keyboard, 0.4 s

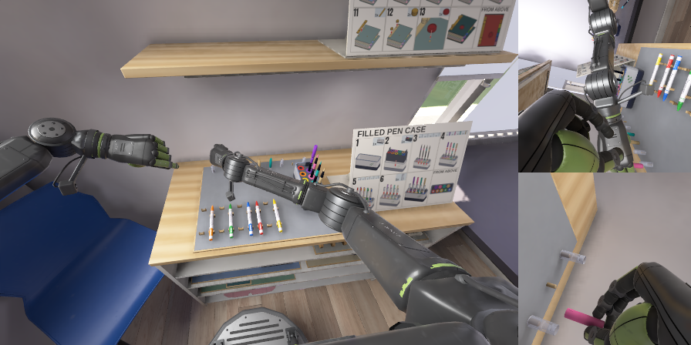R -122 487 557, 22 52 83, -96 -1 26, 2, tips 20 30 126, 21 53 123, 5 43 114, -9 34 64, -20 35 59. L -254 361 381, 36 78 52, -93 26 26, 0, tips 21 -37 125, 21 -66 126, 5 -37 69, -9 -34 64, -20 -36 59. Base. Camera 586, 0 72 70, 100 0 0

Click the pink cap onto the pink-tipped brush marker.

R> d81 r39 s24 q5 x2 thumb 1 4 -1 middle -1 2 1 L> d1
